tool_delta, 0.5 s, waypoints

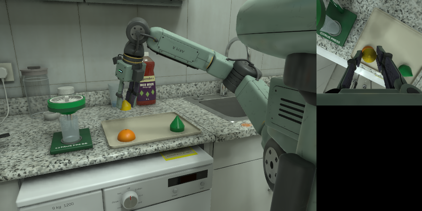R -118 202 748, -24 95 21, 66 0 75, 38. Base. Camera 1241, 0 28 96, 100 1 0

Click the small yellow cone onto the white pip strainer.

R596383458500501500491 B500500500
